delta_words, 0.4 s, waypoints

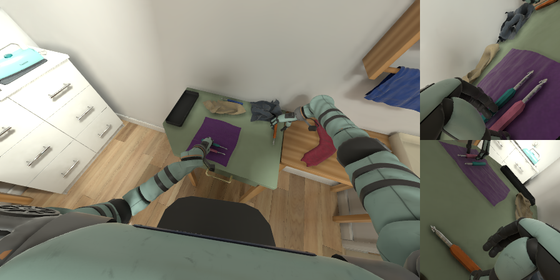R 347 596 432, -1 100 0, -94 0 33, 30, tips 13 18 105, 17 61 105, 4 60 105. L -11 619 331, 9 97 24, -34 26 -90, 29, tips 12 -16 105, 18 -58 105, 4 -58 105. Base. Camera 1398, -1 85 52, 100 1 0

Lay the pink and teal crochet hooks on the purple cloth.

R right 0t500500500i500499500m500500500 L right 1 down 3 away 2 tipnear 7 tipleft 3 open 2t500501500i500500500m500500500
